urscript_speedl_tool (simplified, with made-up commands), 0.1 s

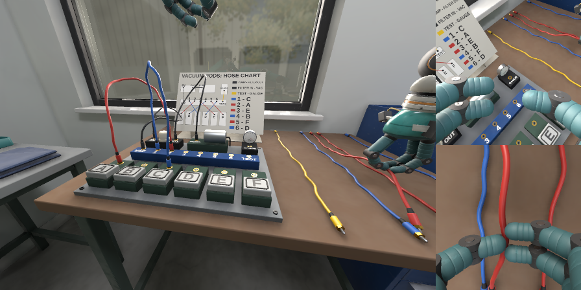R 415 197 305, 0 100 4, 99 1 -11, 0, tips 0 -11 129, 12 5 131, -12 4 131. L -25 -108 339, 61 60 52, 53 18 -83, 25, tips 0 21 130, 12 -20 130, -12 -21 131. Base. Head 0 23. Camera 252, 0 39 92, 100 0 0

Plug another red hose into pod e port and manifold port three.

right: speedl(in_tool([0.091, -0.046, -0.118, 0.20, 0.50, -0.29]), a=5)
right: rq_move(255)
right: set_thumb([0.000, 0.000, 0.000])
right: set_index([0.000, 0.000, 0.000])
right: set_middle([0.000, 0.000, 0.000])
left: speedl(in_tool([0.109, 0.133, 0.150, -0.15, 0.20, -0.38]), a=5)
left: rq_move(205)
left: set_thumb([0.000, 0.000, 0.000])
left: set_index([0.000, 0.000, 0.000])
left: set_middle([0.000, 0.000, 0.000])
set_base([0.000, 0.000, 0.00])
set_head([0.00, 0.00])
